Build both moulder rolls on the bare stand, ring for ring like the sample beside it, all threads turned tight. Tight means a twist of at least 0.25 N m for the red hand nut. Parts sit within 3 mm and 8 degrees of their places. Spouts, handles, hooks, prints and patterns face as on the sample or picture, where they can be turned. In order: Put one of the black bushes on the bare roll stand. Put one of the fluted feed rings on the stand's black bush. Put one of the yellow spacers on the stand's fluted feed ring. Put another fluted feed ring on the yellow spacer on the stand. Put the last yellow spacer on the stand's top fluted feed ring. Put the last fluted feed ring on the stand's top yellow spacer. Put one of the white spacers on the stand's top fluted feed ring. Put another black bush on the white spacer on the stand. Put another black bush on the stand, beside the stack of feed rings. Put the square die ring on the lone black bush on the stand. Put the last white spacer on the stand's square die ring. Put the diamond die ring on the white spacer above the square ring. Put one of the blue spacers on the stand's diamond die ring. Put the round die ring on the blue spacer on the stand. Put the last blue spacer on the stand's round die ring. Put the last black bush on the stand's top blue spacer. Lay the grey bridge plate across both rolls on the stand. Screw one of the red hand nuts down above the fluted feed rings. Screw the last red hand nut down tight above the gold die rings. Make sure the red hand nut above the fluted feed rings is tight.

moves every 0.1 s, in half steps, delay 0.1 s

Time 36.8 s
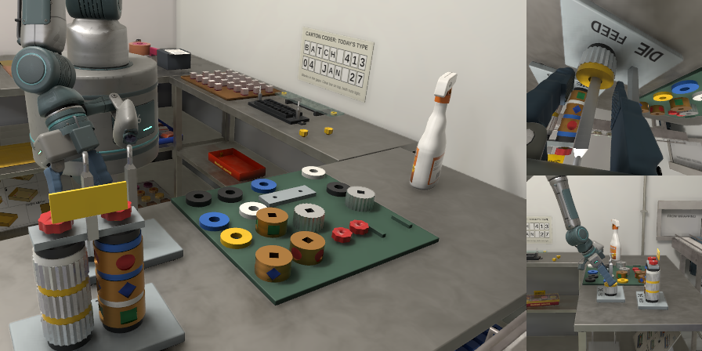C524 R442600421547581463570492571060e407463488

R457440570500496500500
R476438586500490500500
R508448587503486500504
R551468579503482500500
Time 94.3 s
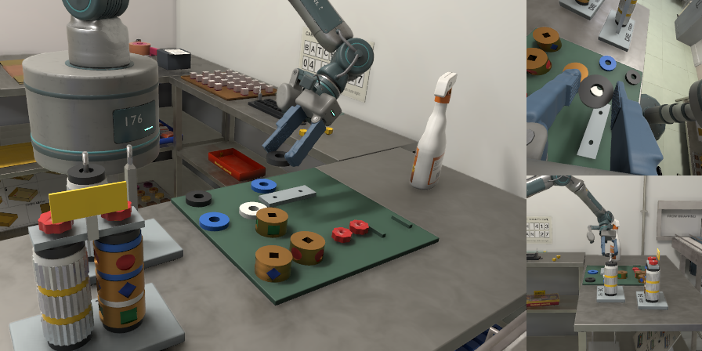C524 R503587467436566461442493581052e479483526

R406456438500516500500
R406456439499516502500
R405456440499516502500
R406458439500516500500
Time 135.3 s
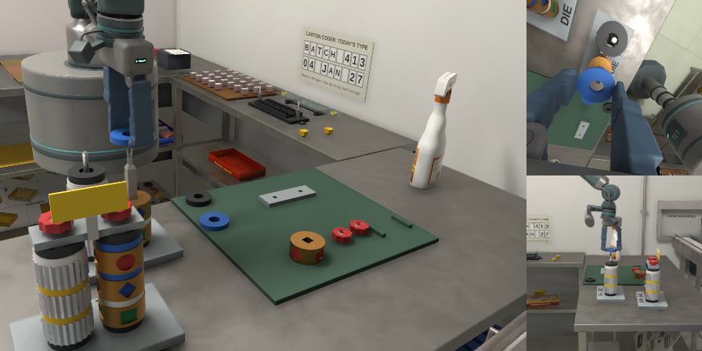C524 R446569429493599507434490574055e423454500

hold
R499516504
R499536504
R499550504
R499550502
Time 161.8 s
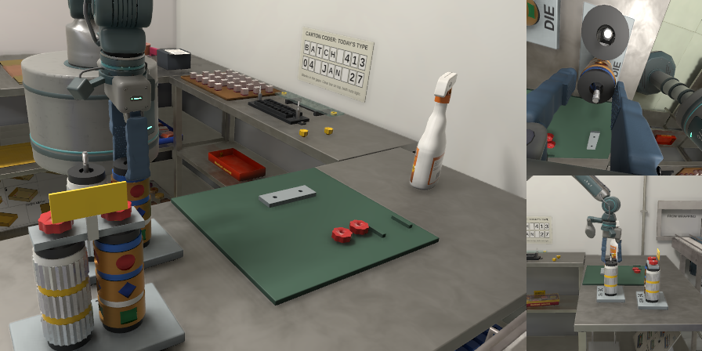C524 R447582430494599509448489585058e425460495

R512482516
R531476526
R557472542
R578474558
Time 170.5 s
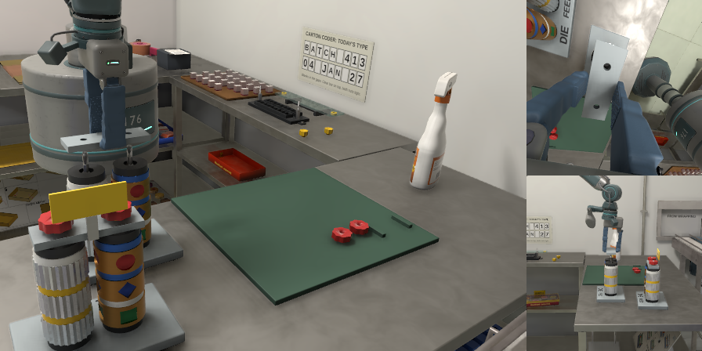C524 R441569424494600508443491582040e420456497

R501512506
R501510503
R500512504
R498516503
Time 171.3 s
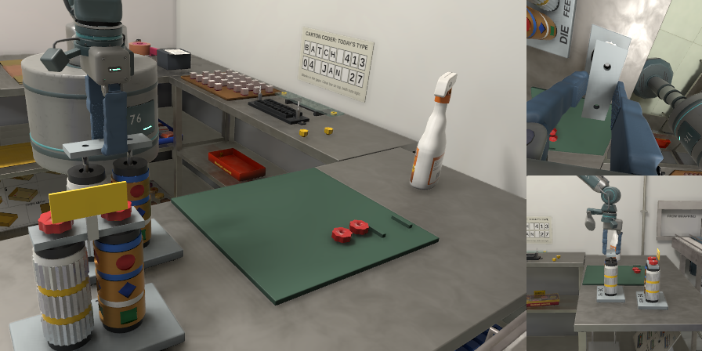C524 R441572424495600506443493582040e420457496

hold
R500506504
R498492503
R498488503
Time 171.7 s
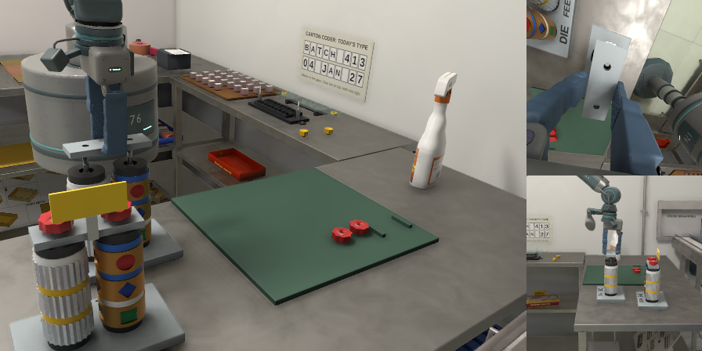C524 R441572424494600507443491582040e420457496

hold
hold
hold
hold
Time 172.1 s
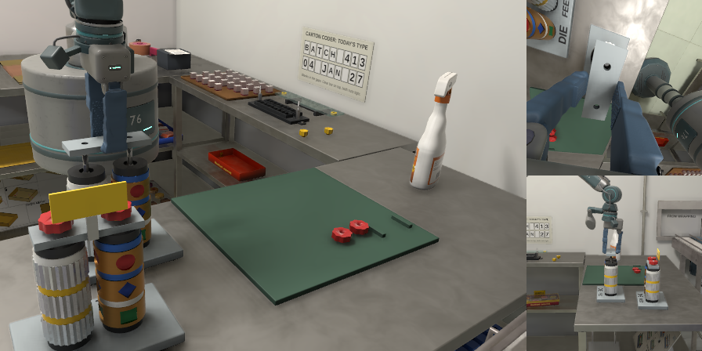C524 R441571424494600507443490582040e420456497

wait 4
R499498502
R497500501500498500500
R497502501
R499506502
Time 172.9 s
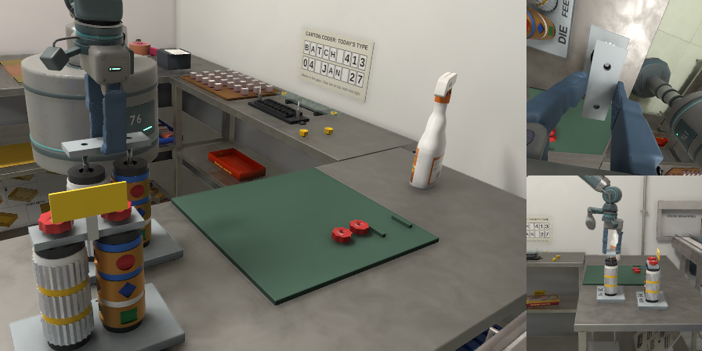C524 R441572424493599508443490581040e420457496

R501510503
R500516504
R500512504
R499508502498500499500
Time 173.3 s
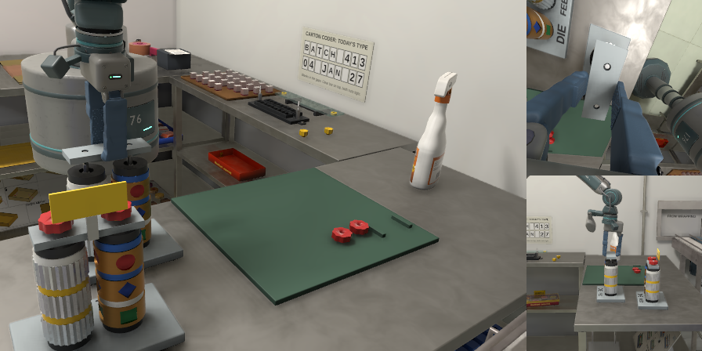C524 R441575424493599508443490581040e421458495

hold
hold
R500496504
hold
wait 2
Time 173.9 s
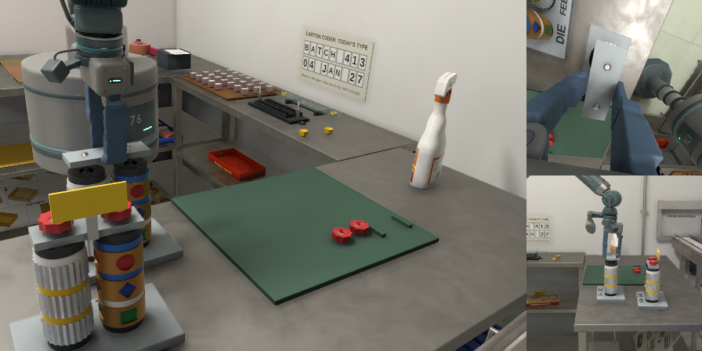C524 R441575424494600507443491581040e421458495

R499500502
R498504503
R500506504
R500508504
R501510503
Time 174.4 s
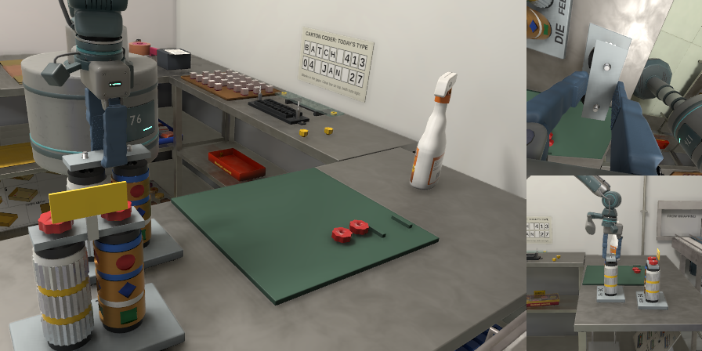C524 R441577424494600507443491581040e421459495

R499514502
R499508502
hold
hold
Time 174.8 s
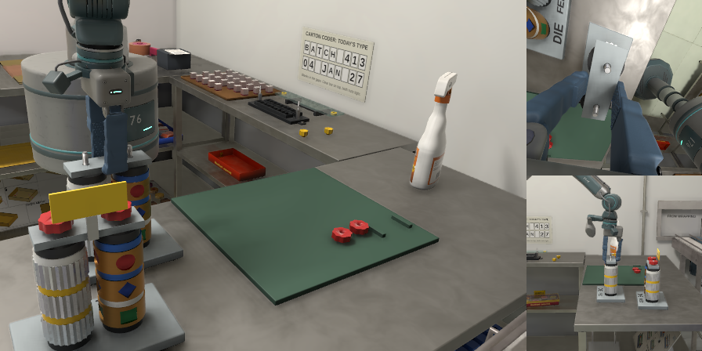C524 R441579424494600507443491581040e421460494

hold
hold
R500498504499500502511
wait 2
R499498502500500500500
hold
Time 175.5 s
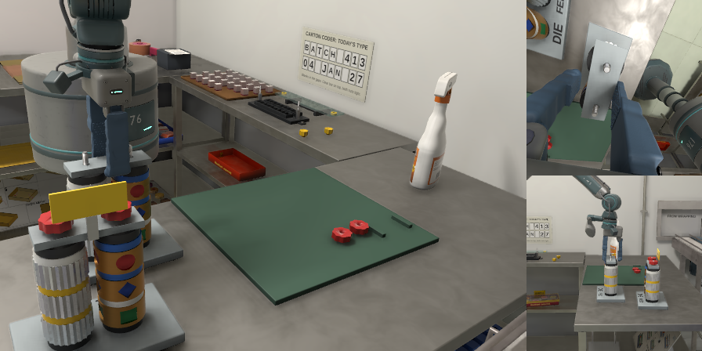C524 R441579424493600507443491581052e421460494

hold
R500496504
R498494506
R504486509
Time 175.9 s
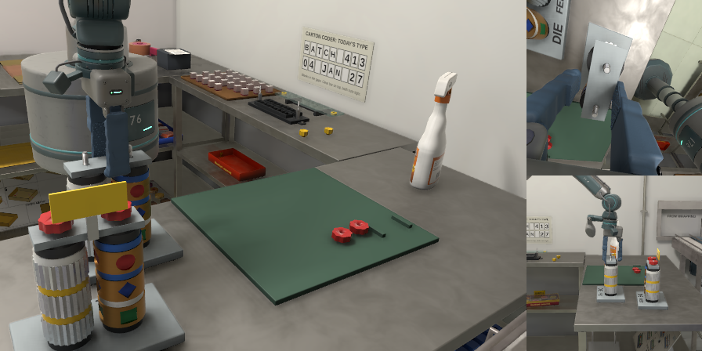C524 R441579424493600507443491581052e421460494

R515472517
R539460525
R566452535
R587456539
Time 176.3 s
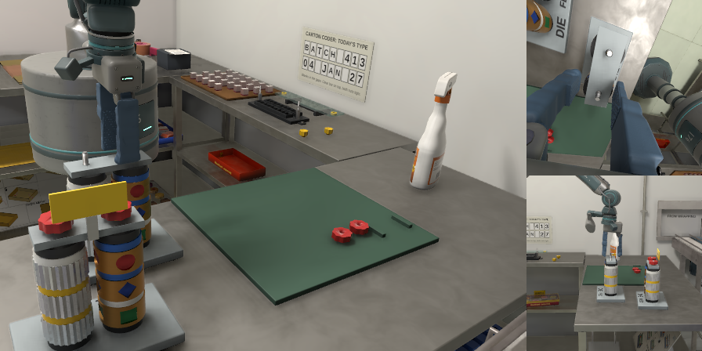C524 R448573428493600506443491581052e424456499

R603470539498498499500
R609488534499498497493
R612502529498498496500
R611512527498498496500
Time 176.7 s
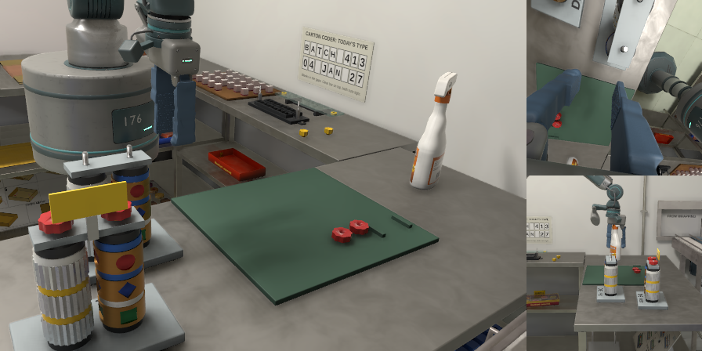C524 R472570435494600505442493581052e433456503

R614518527
R612520527498496496500
R613522526
R611520526498496496500
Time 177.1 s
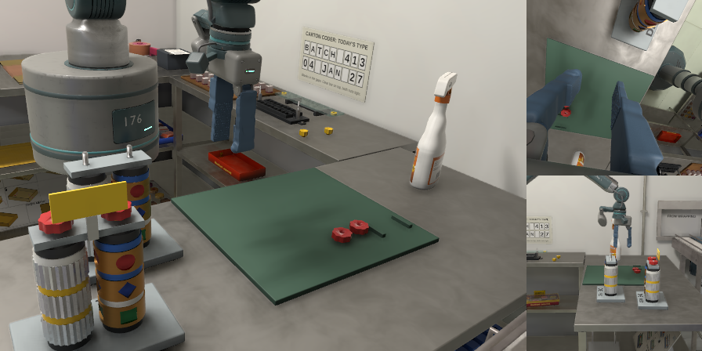C524 R495575439495600504440494580045e445463504

R612520525
R612520526497496498500
R612520527
R611524527498498496500
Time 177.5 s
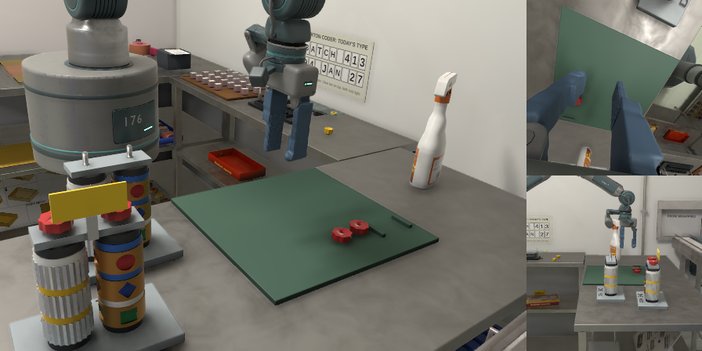C524 R515579443496600502438495579045e458473505

R608530526496498495500
R605540524496496495500
R601548522
R592562522498496496500
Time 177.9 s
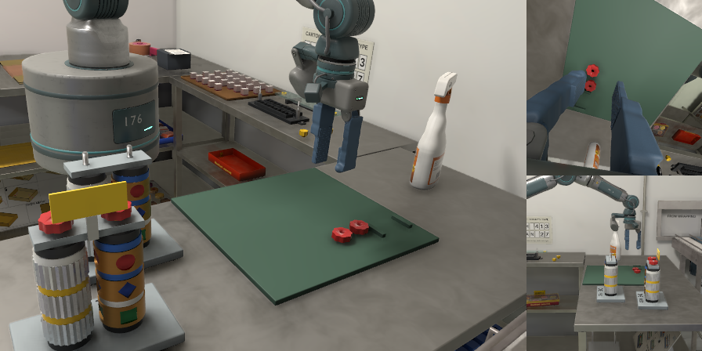C524 R536586448497600501437498577045e470489506

R580576518
R558582514497498497500
R534578510
R516560506
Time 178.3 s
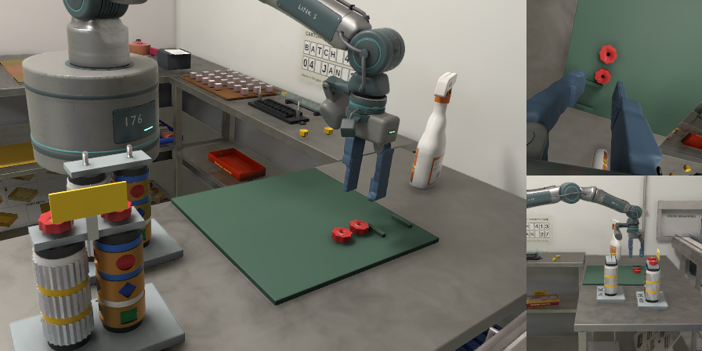C524 R550604451498600500436499577045e478511507

R503536503
R497518500
hold
hold
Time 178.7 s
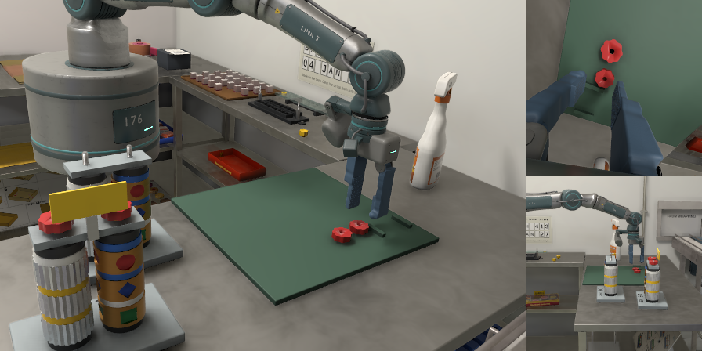C524 R550608450499600499436500577045e478515506

hold
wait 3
R493496502
hold
hold
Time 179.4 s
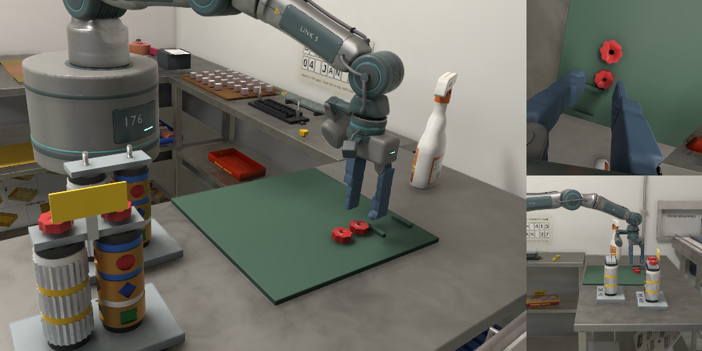C524 R550608450499600499436500577045e478515506

hold
R496516502
R495534503500498497500
R495542503
R495530503
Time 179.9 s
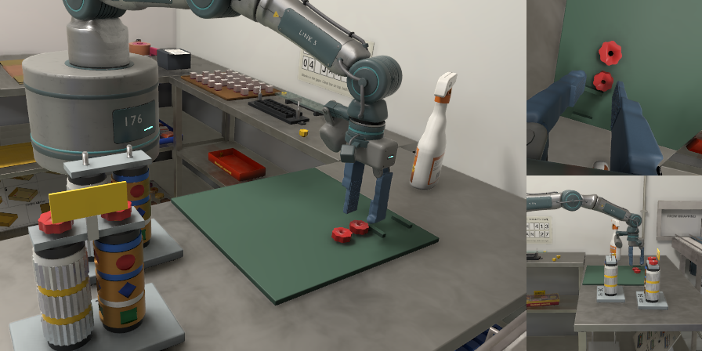C524 R550613450499600499435500576045e478517506

R497522503
R497516503
R497512503
hold
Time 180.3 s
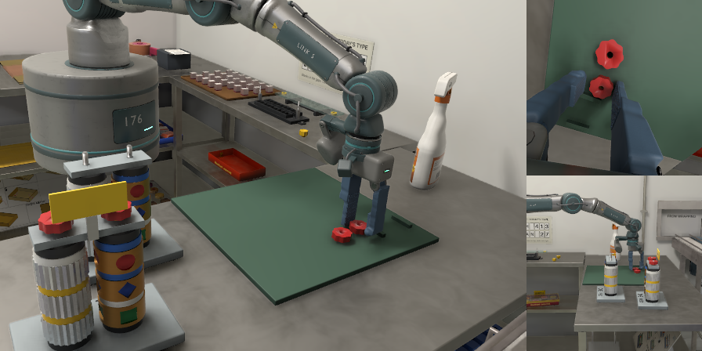C524 R550618450500600499435500576045e478521506

hold
hold
R497498503500500500477
hold
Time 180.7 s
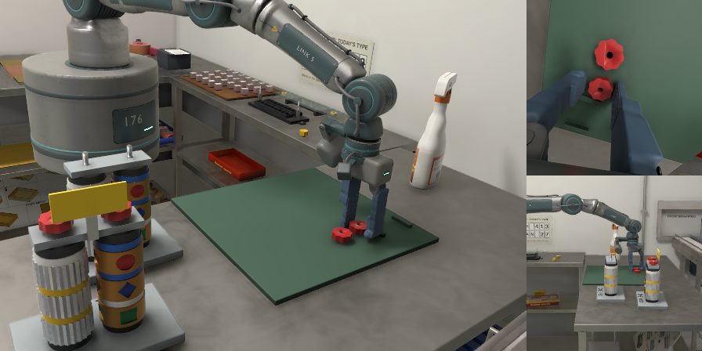C524 R550618450500600499435500576042e479521506

hold
hold
hold
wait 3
R495478503
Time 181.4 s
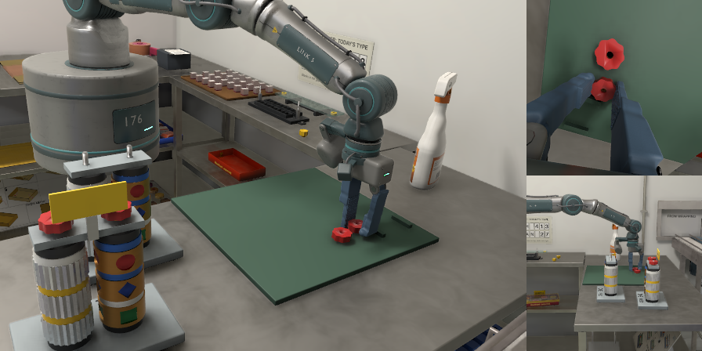C524 R550618450500600499435500576032e479521506

R490456502
R476430498
R454422492500498500500
R428424483500492500500
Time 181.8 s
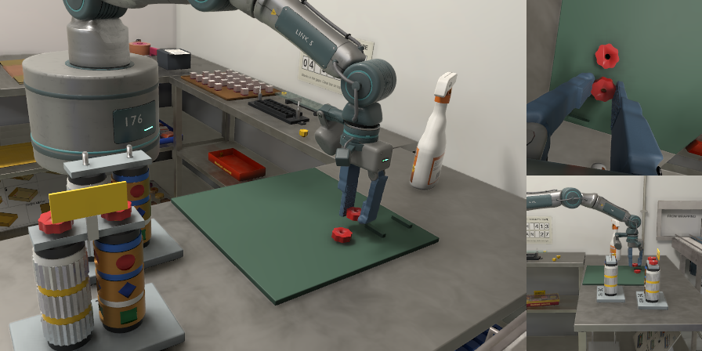C524 R546608449500600499435501576032e476507505

R408438481502486501500
R397448477501484501500
R398450477500484503500
R397450475500482503500
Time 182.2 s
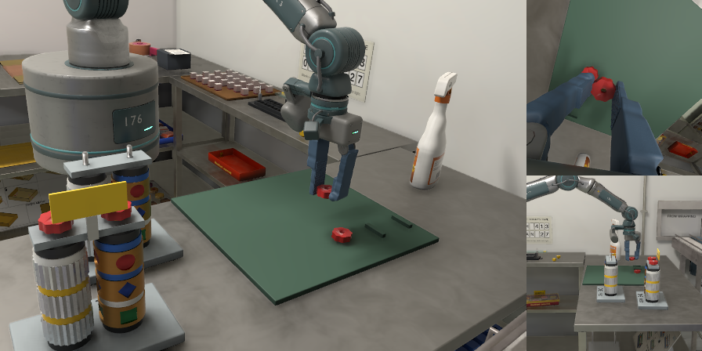C524 R527596445500600499427501569032e465486503

R397450478500482503500
R397450476500482500500
R398450477500482500500
R399452477501482502500
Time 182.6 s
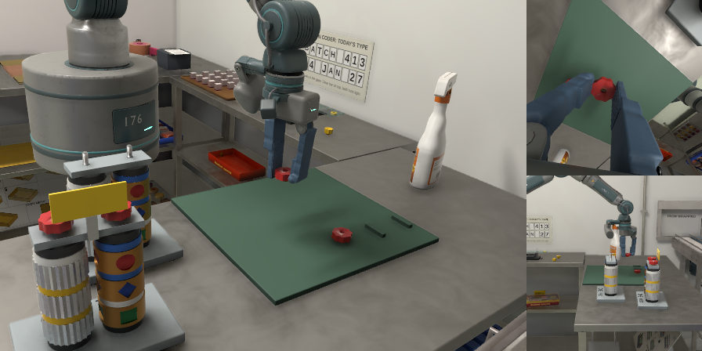C524 R506587440501600499419501559032e453471502

R399452476500484503500
R398452477499484503500
R398450477498482501500
R399452479500482500500
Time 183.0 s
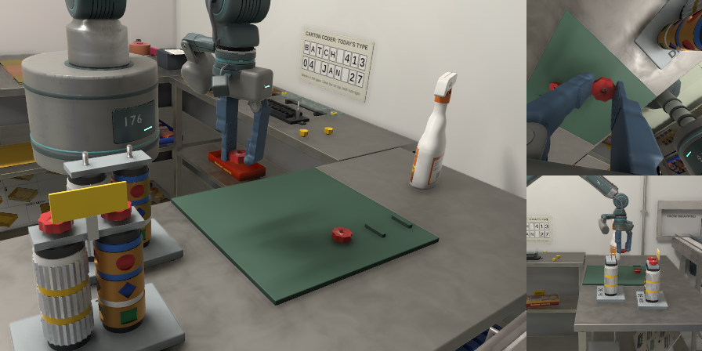C524 R486578435500600499412500548032e441461502

R397456479501482502500
R396460476501482502500
R394462477499482503500
R394466476499484503500
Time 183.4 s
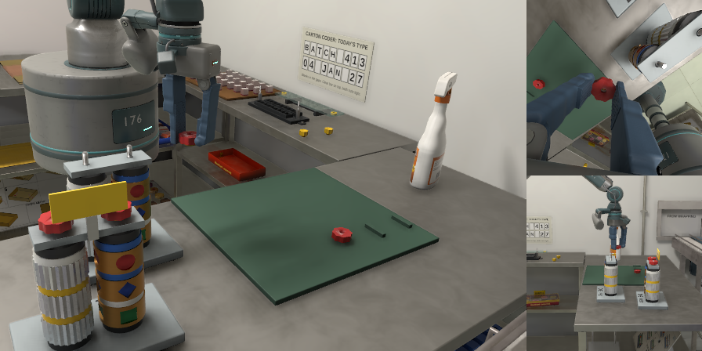C524 R465570430500600500407500537032e429454503

R392470478501484502500
R391478476500484500500
R395486476500484500500
R411500481499488502500
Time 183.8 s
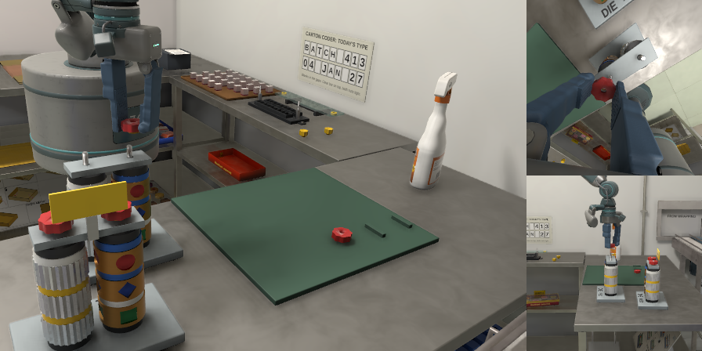C524 R443566424501600500403500526032e418451502

R432510485499492502500
R461516493
R481514498
R497508503
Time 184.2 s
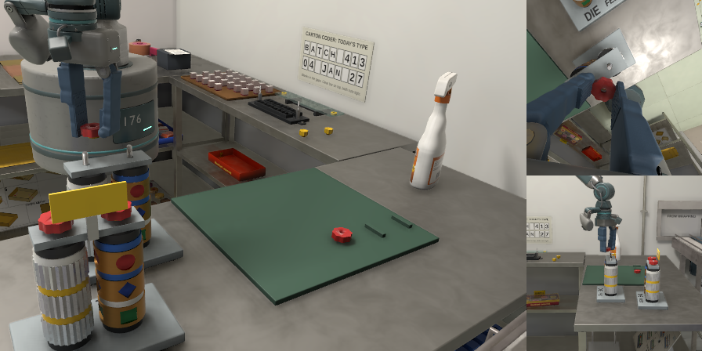C524 R434569422500600500403500522032e415452500

hold
hold
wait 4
R503498503
hold
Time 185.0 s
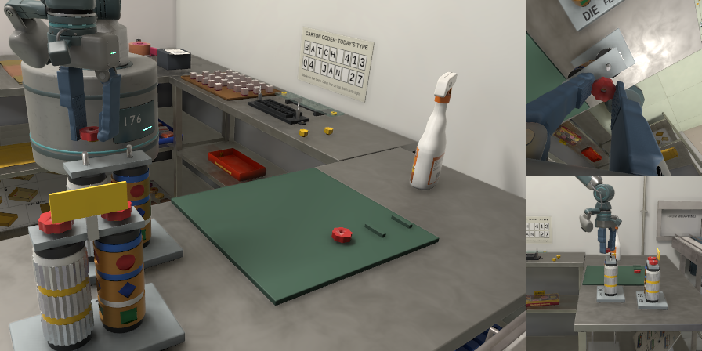C524 R434569422499600500403499523032e415452500

hold
hold
R497498486
R494500473
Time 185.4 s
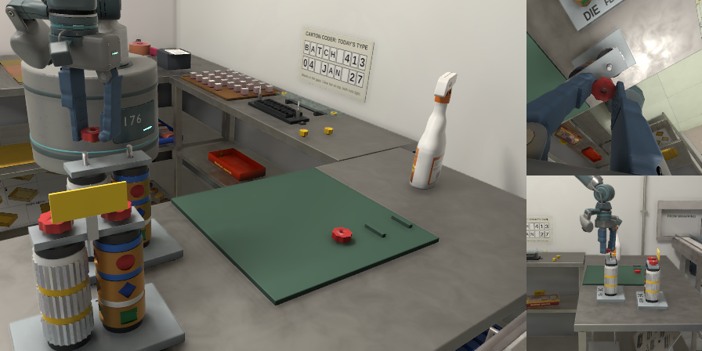C524 R434569420499600500403499523032e415453499

R494504466
R495504477
R497502486
R497500497
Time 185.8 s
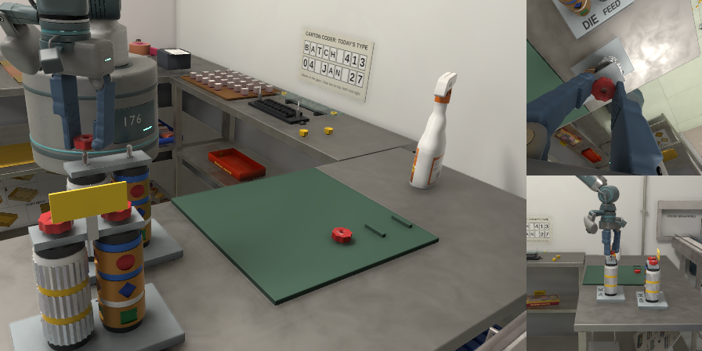C524 R433571416499600500403499523032e415456495

R498502500
R499504502
R500508502
R500510502
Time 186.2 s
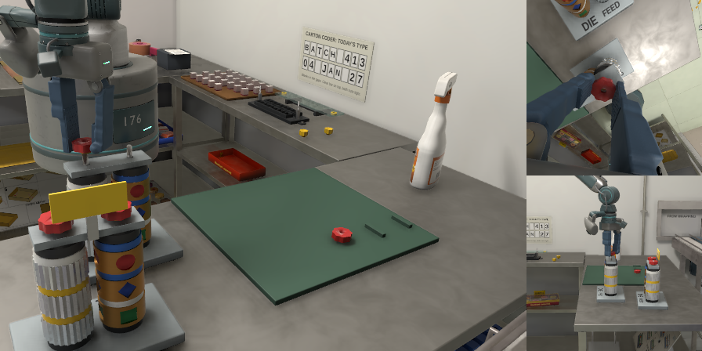C524 R433572415499600500403500523032e415457495

R500512502
hold
hold
R500500502
R500492502
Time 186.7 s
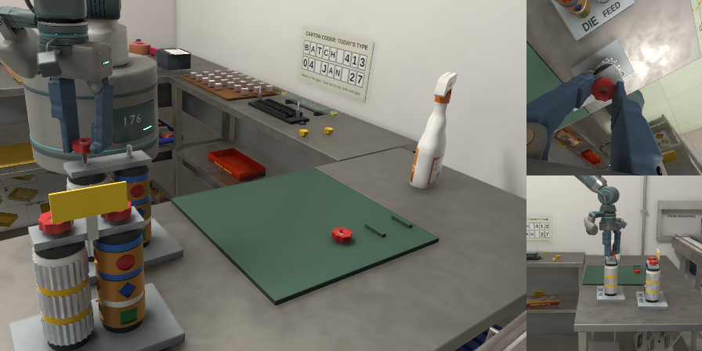C524 R433572415500600500403500522032e415457495

R500490502
R500490510
R504488534
R510484551
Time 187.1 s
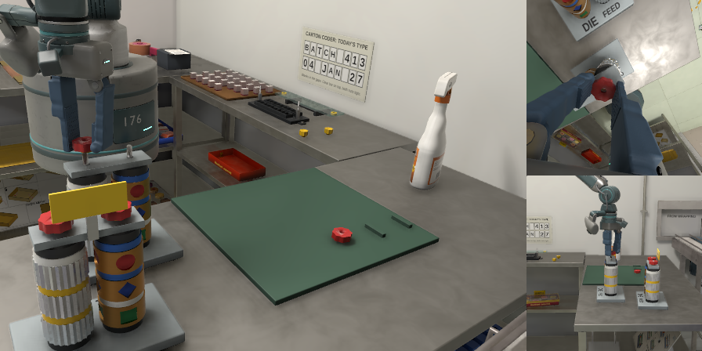C524 R433571417499600500403500523032e415455496

R510486543
R505492519
hold
hold
